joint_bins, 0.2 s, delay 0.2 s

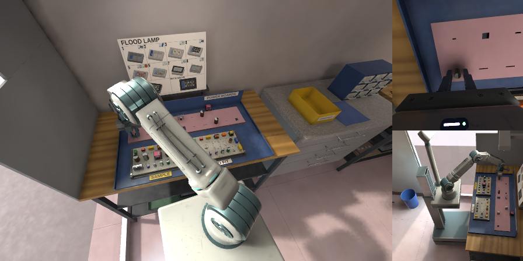R joints -33 54 -8 77 9 49 27, 604 289 841, -1 0 -100, -9 -100 0, 26. Torso joints 525. Base. Head -18 51. Camera -4 127 1531, 60 -19 -78, -31 -95 0

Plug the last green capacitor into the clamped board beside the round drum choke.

128 128 128 127 128 129 128 1 128 128 128 128 128 128
